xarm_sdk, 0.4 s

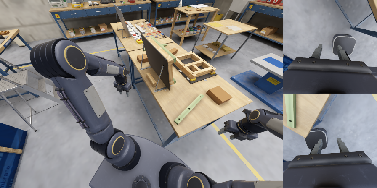R 382 -336 192, 0 0 -100, 0 -100 0, 51. L 382 340 192, 0 -1 -100, 0 -100 1, 51. Base. Head 26 53. Camera 39 34 773, 55 26 -80, 43 -90 0
right.set_servo_cartesian([382.5, -336.3, 192.5, 180.0, -0.2, -0.2])
right.set_gripper_position(393)
left.set_servo_cartesian([381.8, 340.1, 192.4, 179.6, 0.1, 0.0])
left.set_gripper_position(391)
base.move(0.0, 0.0, 0.0)
head.move(25.8, 52.6)

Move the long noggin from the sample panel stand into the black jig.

right.set_servo_cartesian([382.4, -336.0, 192.6, 180.1, -0.2, -0.2])
left.set_servo_cartesian([381.7, 340.4, 192.3, 179.6, 0.1, 0.0])
base.move(32.5, 118.5, -6.3)
head.move(25.8, 52.7)
